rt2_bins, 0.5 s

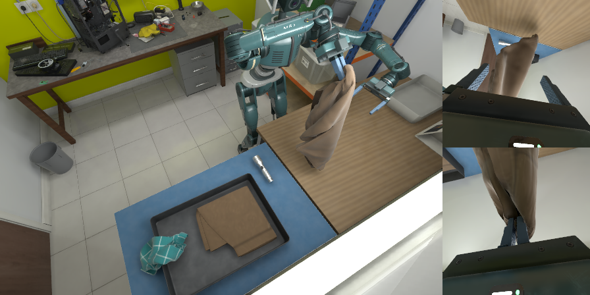R 546 -116 534, 81 3 -59, -4 100 0, 6. L 554 133 282, 8 -86 -51, 100 9 0, 110. Base. Camera 910 -745 1021, -50 21 -84, 44 90 -4

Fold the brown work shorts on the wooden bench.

0 132 115 128 126 126 64 245 122 117 113 121 126 119 0 128 128 128
